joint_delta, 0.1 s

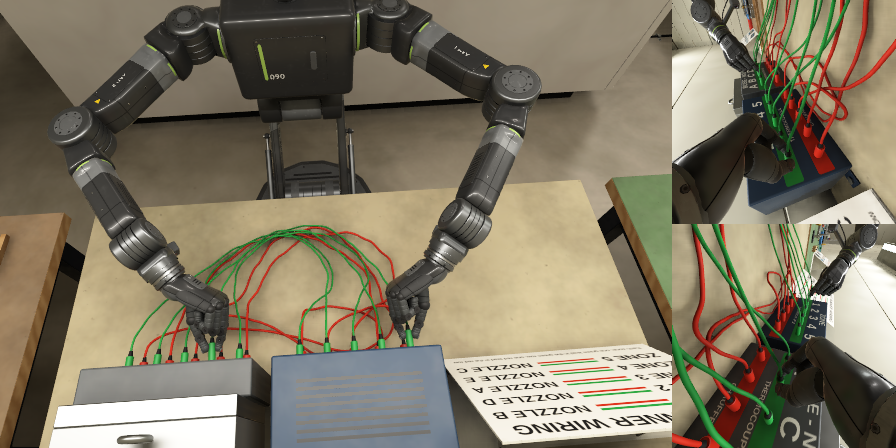R joints 86 43 -81 79 97 -29 -84, 700 -169 115, 84 0 -55, -1 100 0, 0, tips 12 37 124, 17 59 127, 6 45 63, -10 43 56, -22 42 51. L joints 95 45 -95 78 116 -23 -96, 701 194 116, 84 -1 -54, 1 100 0, 1, tips 15 -36 125, 16 -58 126, 7 -45 63, -10 -43 56, -22 -42 51. Torso joints 246. Base. Camera 881 63 887, -47 1 -88, 6 100 -2

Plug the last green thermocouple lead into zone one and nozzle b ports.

R503498495499491503513500t502513495i501487496r499500500l501499501 L494499509496507492486499t500486496i502513495r500500500l501500500 B500500500
